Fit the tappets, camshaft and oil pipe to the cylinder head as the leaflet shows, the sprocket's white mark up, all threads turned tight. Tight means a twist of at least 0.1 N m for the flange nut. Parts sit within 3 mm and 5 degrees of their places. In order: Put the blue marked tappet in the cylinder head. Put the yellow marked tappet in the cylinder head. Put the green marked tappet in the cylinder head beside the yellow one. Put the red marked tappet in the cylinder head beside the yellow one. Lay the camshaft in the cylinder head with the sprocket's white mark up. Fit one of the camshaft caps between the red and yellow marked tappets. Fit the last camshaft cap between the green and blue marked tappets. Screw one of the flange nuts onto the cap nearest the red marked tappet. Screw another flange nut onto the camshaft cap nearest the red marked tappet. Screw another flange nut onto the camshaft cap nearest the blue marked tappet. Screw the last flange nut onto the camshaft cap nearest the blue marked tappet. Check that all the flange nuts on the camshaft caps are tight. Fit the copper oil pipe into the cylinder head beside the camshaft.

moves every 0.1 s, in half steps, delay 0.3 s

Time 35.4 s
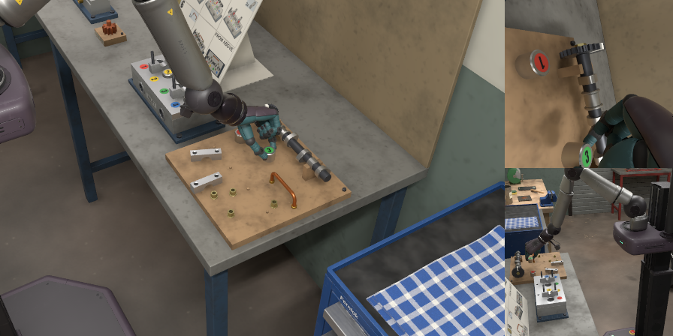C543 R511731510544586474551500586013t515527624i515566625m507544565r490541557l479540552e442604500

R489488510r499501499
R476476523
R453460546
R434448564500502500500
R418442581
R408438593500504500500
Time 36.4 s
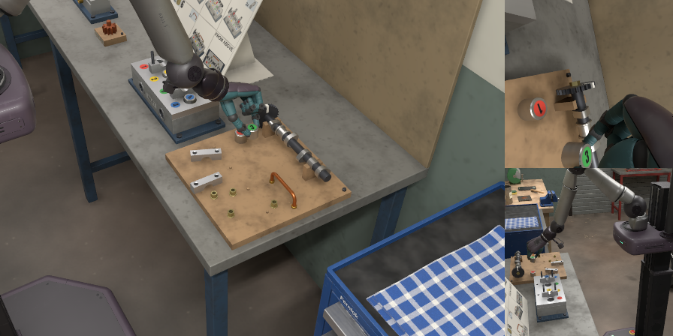C543 R499722522544586474552499586013t515527624i515566625m507545563r490542556l478541551e432594511

R396440601
R396442601500502500500
R394452602500504500500
R393466604
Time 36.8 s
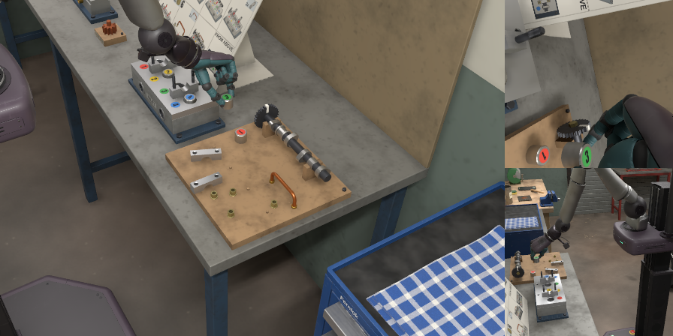C543 R484712538544586473553500585013t515527624i515566625m507545563r490542556l478541551e416585523

R397498603500504500500
R404532595
R427568572500504500500
R450592547
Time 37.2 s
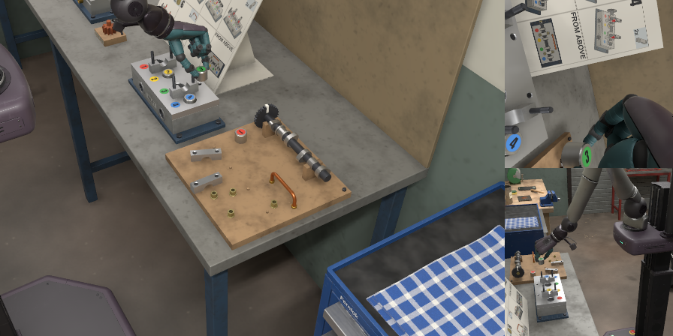C543 R468705553543586472555500584013t515527624i515566625m507545563r490542556l478541551e396579533

R472590525
R487574509
R494546501
hold
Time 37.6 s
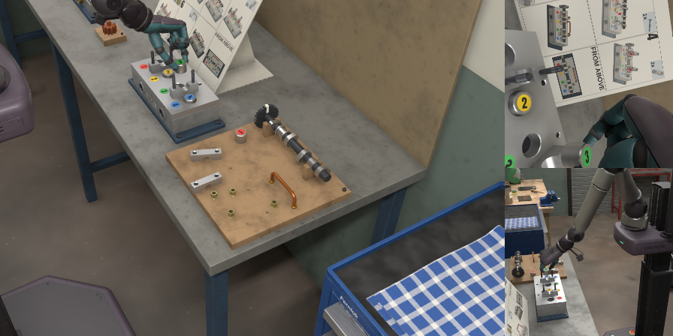C543 R456712566542586471556500583013t515527624i515566625m507545563r490542556l478541551e383587547

hold
hold
hold
hold
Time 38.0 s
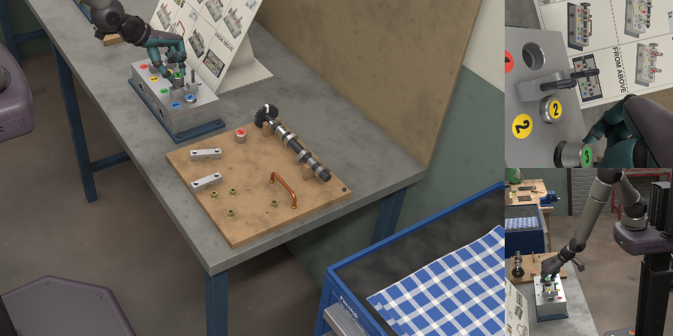C543 R454722568542586471556500583013t515527624i515566625m507545563r490542556l478541551e385594553

hold
hold
R501498497
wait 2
R502500495
R502504495
R500510496
R500514496
R499518498
